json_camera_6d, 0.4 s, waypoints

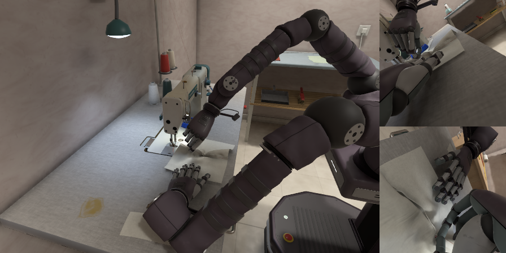R 4 82 807, -44 69 58, -32 48 -82, 0, tips 17 35 122, 18 46 123, 7 38 66, -9 36 57, -23 36 52. L 4 243 674, 10 66 75, -15 75 -64, 32, tips 61 -118 83, 27 -159 110, 4 -171 116, -18 -161 111, -41 -136 96. Camera 1261, 0 -86 -51
{"right": {"position": [0.004, 0.082, 0.807], "rotation": [0.838, 0.546, -0.008, -0.320, 0.478, -0.818], "gripper": 0.000, "thumb": [0.017, 0.035, 0.122], "index": [0.018, 0.046, 0.123], "middle": [0.007, 0.038, 0.066], "ring": [-0.009, 0.036, 0.057], "little": [-0.023, 0.036, 0.052]}, "left": {"position": [0.004, 0.243, 0.674], "rotation": [0.984, 0.048, -0.170, -0.148, 0.751, -0.643], "gripper": 0.032, "thumb": [0.061, -0.118, 0.083], "index": [0.027, -0.159, 0.110], "middle": [0.004, -0.171, 0.116], "ring": [-0.018, -0.161, 0.111], "little": [-0.041, -0.136, 0.096]}}

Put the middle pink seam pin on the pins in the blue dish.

{"right": {"position": [0.011, 0.075, 0.815], "rotation": [0.838, 0.546, -0.009, -0.320, 0.479, -0.818], "gripper": 0.000, "thumb": [0.017, 0.041, 0.119], "index": [0.019, 0.041, 0.119], "middle": [0.007, 0.038, 0.066], "ring": [-0.009, 0.036, 0.057], "little": [-0.023, 0.036, 0.052]}, "left": {"position": [0.005, 0.251, 0.676], "rotation": [0.984, 0.038, -0.174, -0.149, 0.717, -0.681], "gripper": 0.016, "thumb": [0.062, -0.119, 0.083], "index": [0.027, -0.159, 0.110], "middle": [0.003, -0.153, 0.132], "ring": [-0.018, -0.161, 0.111], "little": [-0.041, -0.136, 0.096]}}
